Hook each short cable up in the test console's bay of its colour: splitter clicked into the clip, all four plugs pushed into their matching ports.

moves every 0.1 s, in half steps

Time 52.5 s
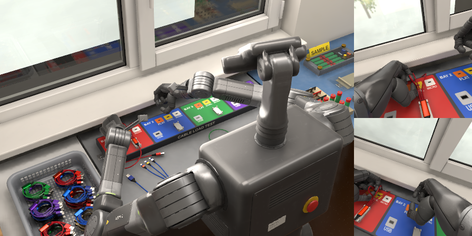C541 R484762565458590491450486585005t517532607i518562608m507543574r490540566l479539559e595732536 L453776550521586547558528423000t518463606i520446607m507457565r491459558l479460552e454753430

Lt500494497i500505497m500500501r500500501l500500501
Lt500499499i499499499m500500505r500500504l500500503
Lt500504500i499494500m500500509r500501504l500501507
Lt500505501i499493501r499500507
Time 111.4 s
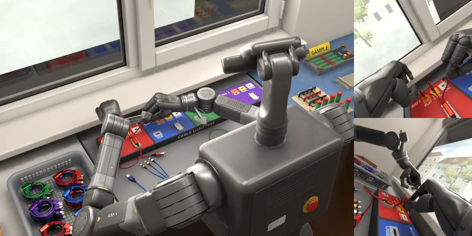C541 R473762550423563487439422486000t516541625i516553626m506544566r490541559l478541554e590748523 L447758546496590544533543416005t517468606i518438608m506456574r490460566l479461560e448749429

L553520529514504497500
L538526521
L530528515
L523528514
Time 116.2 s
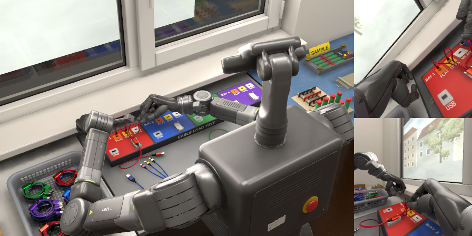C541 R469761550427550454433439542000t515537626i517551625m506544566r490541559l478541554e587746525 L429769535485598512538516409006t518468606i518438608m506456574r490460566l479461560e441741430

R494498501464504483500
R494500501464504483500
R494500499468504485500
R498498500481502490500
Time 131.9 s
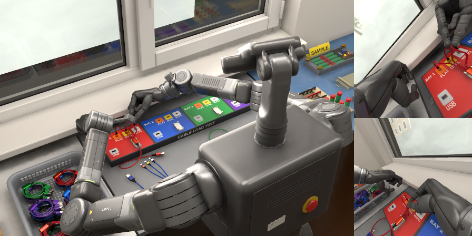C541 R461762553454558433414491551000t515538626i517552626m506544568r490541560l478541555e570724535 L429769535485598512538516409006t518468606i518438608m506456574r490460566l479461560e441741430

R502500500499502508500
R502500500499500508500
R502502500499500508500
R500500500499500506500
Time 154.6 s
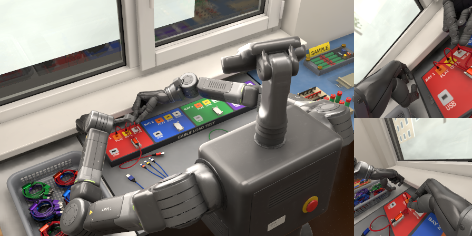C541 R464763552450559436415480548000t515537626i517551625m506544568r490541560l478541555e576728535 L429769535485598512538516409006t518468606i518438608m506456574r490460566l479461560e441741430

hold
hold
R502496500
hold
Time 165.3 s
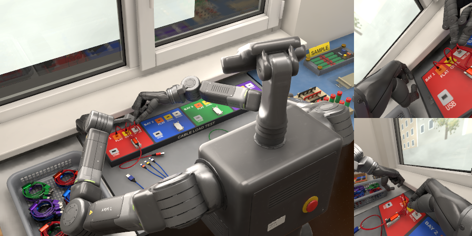C541 R464763552444564447418463543000t515537626i517551625m506544568r490541560l478541555e579732534 L429769535485598512538516409006t518468606i518438608m506456574r490460566l479461560e441741430

R504496498509500507500
hold
hold
R502496498506500503500
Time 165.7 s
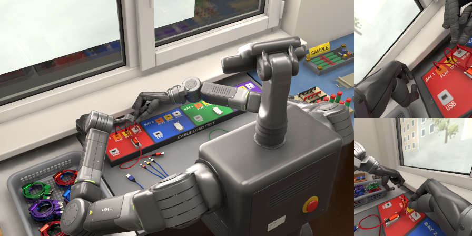C541 R464762552443564449418460542000t515537626i517551625m506544568r490541560l478541555e580733533 L429769535485598512538516409006t518468606i518438608m506456574r490460566l479461560e441741430

R502496498513500507500
R504496498515500509500
R504496498515500509500e508506497
R504498496513500509500
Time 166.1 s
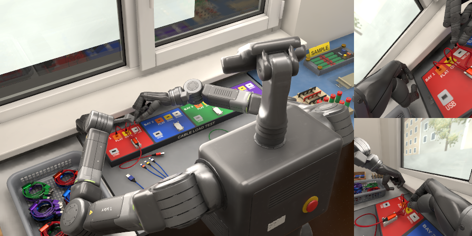C541 R465762552439566456421451537000t515537626i517551625m506544568r490541560l478541555e582735532 L429769535485598512538516409006t518468606i518438608m506456574r490460566l479461560e441741430

R502498496515500509500
R502498496515500509500
R502496496513500509500
R502496498509500505500
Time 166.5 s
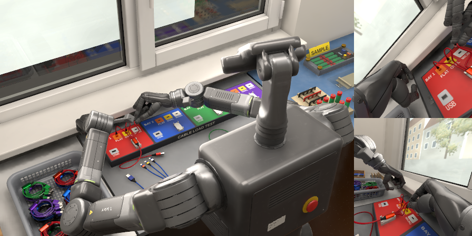C541 R465762552435566462424443532000t515537626i517551625m506544568r490541560l478541555e583737531 L429769535485598512538516409006t518468606i518438608m506456574r490460566l479461560e441741430

R502496498
hold
hold
hold
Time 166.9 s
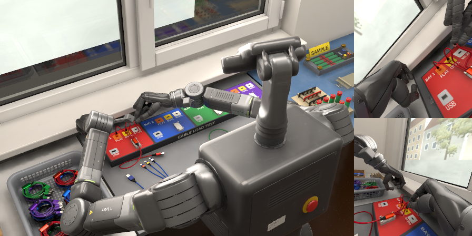C541 R465762552435566463424443531000t515537626i517551625m506544568r490541560l478541555e583738531 L429769535485598512538516409006t518468606i518438608m506456574r490460566l479461560e441741430

R502498500489500495500
R504496500481500490500
R504494500479500488500
R504494500479500486500
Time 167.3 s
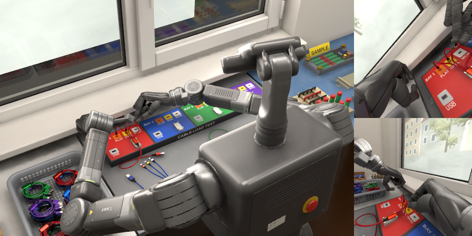C541 R465762552439565456421451537000t515537626i517551625m506544568r490541560l478541555e583735532 L429769535485598512538516409006t518468606i518438608m506456574r490460566l479461560e441741430

R502496500479500486500
R502496500479500486500
R504498498477500486500
R504498498477500486500
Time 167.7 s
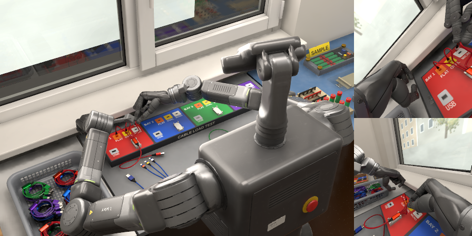C541 R466762552446563444417468545000t515537626i517551625m506544568r490541560l478541555e581731535 L429769535485598512538516409006t518468606i518438608m506456574r490460566l479461560e441741430

R504498500479500488500
R504500498481500488500e487482507
R502498498487500491500
R502498500
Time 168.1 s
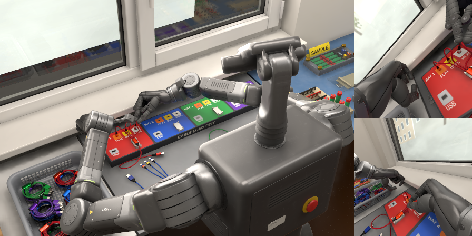C541 R466762551450559437415479548000t515537626i517551625m506544568r490541560l478541555e579728536 L429769535485598512538516409006t518468606i518438608m506456574r490460566l479461560e441741430

hold
hold
hold
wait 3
R502496500498500496500
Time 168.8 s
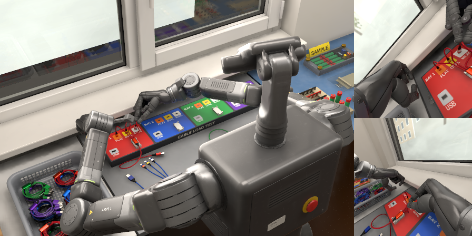C541 R466762551450560437415479548000t515537626i517551625m506544568r490541560l478541555e579728536 L429769535485598512538516409006t518468606i518438608m506456574r490460566l479461560e441741430

R500496500495500492500
R500494500495500490500
R500496500495500488500
R500496500495500488500
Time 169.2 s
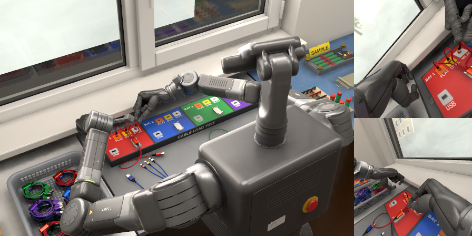C541 R466762552454560435414487549000t515537626i517551625m506544568r490541560l478541555e577725537 L429769535485598512538516409006t518468606i518438608m506456574r490460566l479461560e441741430

R500498498495500490500
hold
R500500500
hold
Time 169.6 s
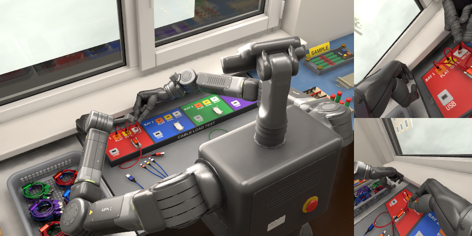C541 R466762552457561433413492549000t515537626i517551625m506544568r490541560l478541555e576723537 L429769535485598512538516409006t518468606i518438608m506456574r490460566l479461560e441741430

R502500498
hold
hold
hold
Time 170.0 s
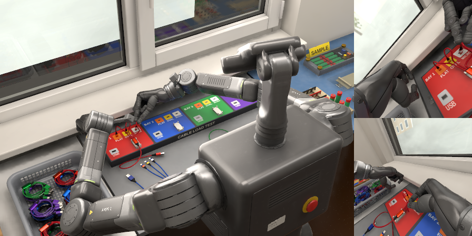C541 R466762551457561433413492549000t515537626i517551625m506544568r490541560l478541555e576723537 L429769535485598512538516409006t518468606i518438608m506456574r490460566l479461560e441741430

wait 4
R502496498
R504496498
R504496498
R504496498
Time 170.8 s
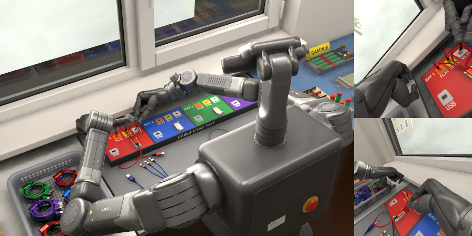C541 R466762551457561433413492549000t514537626i517551625m506544568r490541560l478541555e576723537 L429769535485598512538516409006t518468606i518438608m506456574r490460566l479461560e441741430

hold
R502498498
R502500498
hold
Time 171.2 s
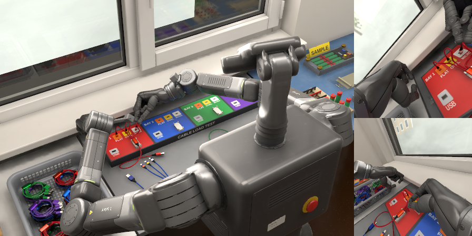C541 R466762551457561434413492549000t514537626i517551625m506544568r490541560l478541555e577723537 L429769535485598512538516409006t518468606i518438608m506456574r490460566l479461560e441741430

R502500500
hold
hold
hold
Rt501510497i501495498m500500501r500500501
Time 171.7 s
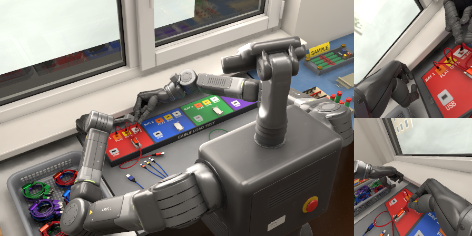C541 R466763551457561433413492549000t515537626i517551625m506544568r490541560l478541555e576724537 L429769535485598512538516409006t518468606i518438608m506456574r490460566l479461560e441741430

Rt501504498i500501500m500500503r500500502l500500502
Rt501498498i499508500m500500505r500501503
Rt500496498i498511500m500500505r500501503
Ri499511499r500500502l500500502
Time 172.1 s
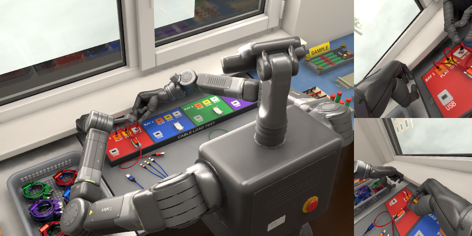C541 R466763551457561433413492549001t515535624i516558625m506544573r490542563l478541557e576724537 L429769535485598512538516409006t518468606i518438608m506456574r490460566l479461560e441741430

Ri499506500r500500502
Rr500499501
Rr500499501
Ri500499500r500499501l501499501
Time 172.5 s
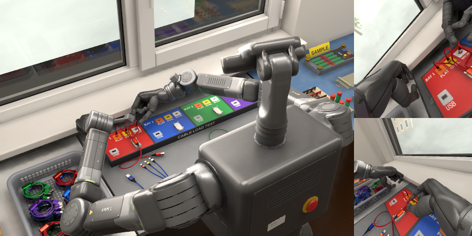C541 R466763551457561433413492549005t515533624i515562625m506544574r490541565l478540558e576724537 L429769535485598512538516409006t518468606i518438608m506456574r490460566l479461560e441741430

hold
Rr500499501
Rl501499501
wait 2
R502496500
R502494500
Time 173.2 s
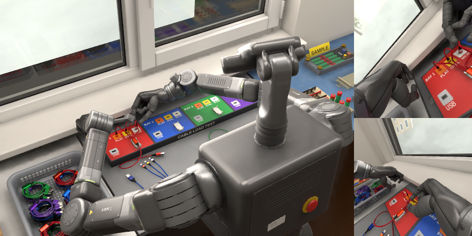C541 R466762551457561433413492549005t515533624i515561625m506544574r490540566l479539560e576724537 L429769535485598512538516409006t518468606i518438608m506456574r490460566l479461560e441741430

R502492502
R502490502
R502490502
R502492502
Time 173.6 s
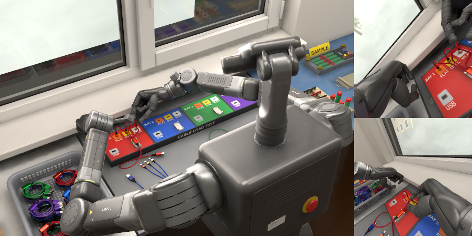C541 R466761552457561433413492549005t515533624i515561625m506544574r490540566l479539560e577723537 L429769535485598512538516409006t518468606i518438608m506456574r490460566l479461560e441741430

R502492502
R500492502
hold
R502498500
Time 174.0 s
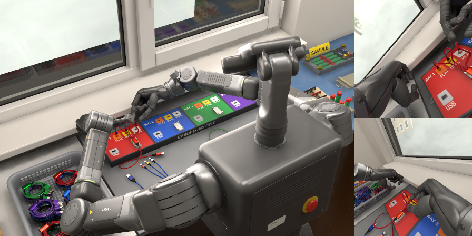C541 R466760553457561434413492549005t515533624i515561625m506544574r490540566l479539560e576722538 L429769535485598512538516409006t518468606i518438608m506456574r490460566l479461560e441741430

hold
hold
hold
R513482505503498494500
R521470510505494486500
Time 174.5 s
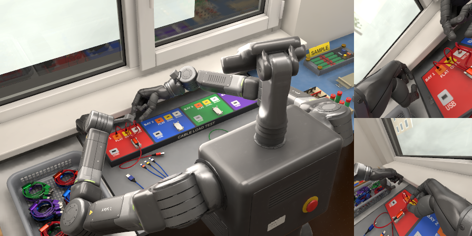C541 R467760553458562434413493548005t515533624i515561625m506544574r490540566l479539560e577721538 L429769535485598512538516409006t518468606i518438608m506456574r490460566l479461560e441741430

R521468510510492473500
R514482505515492462500e475428516
R512486503522498460500e479420516
R514490503527508461500e491420513
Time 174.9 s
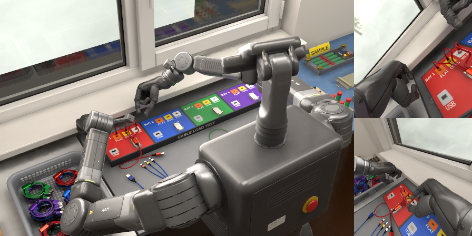C541 R471756555477576439411509545005t515533624i515561625m506544574r490540566l479539560e574708542 L429769535485598512538516409006t518468606i518438608m506456574r490460566l479461560e441741430

R516490502529520469500
R514492501532528479500
R514496499531534487500
R514498497529538493500
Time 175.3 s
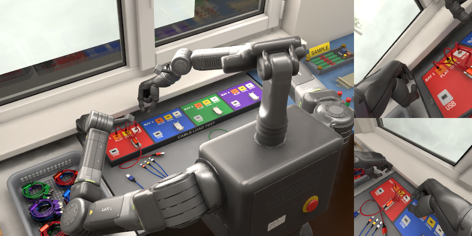C541 R474756556482590461423512563005t515533624i515561625m506544574r490540566l479539560e577691544 L429769535485598512538516409006t518468606i518438608m506456574r490460566l479461560e441741430

R514498497526540500500e504446500
R512498495524538504500e504476500
R512500497523536506500e500496500
R508496499519530508500
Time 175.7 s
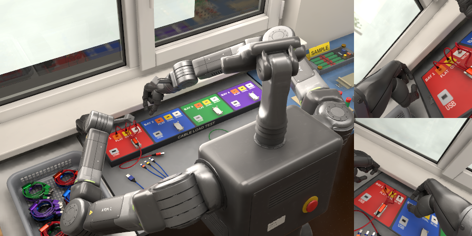C541 R476756556474595484442498582005t515533624i515561625m506544574r490540566l479539560e577683544 L429769535485598512538516409006t518468606i518438608m506456574r490460566l479461560e441741430

R504496500511518505500
hold
hold
hold
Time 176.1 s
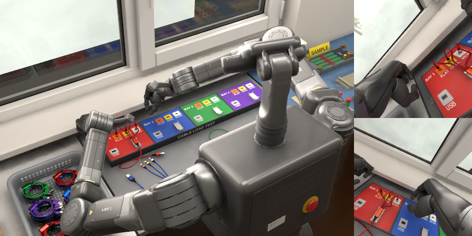C541 R476756557471595490449493586005t515533624i515561625m506544574r490540566l479539560e577684544 L429769535485598512538516409006t518468606i518438608m506456574r490460566l479461560e441741430

hold
R502498498t500499501i500502501
Rt500491502i499512502
Rt500475503i499527502
Rt500463500i499537499
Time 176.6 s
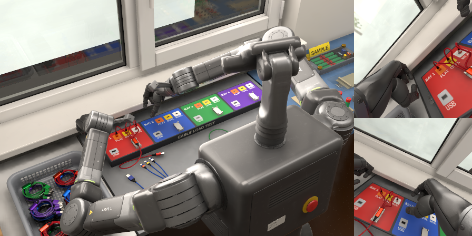C541 R476756557471595490449493586030t514517627i514580628m506544574r490540566l479539560e577684544 L429769535485598512538516409006t518468606i518438608m506456574r490460566l479461560e441741430

Rt501464497i501533496
Ri501519496
hold
hold
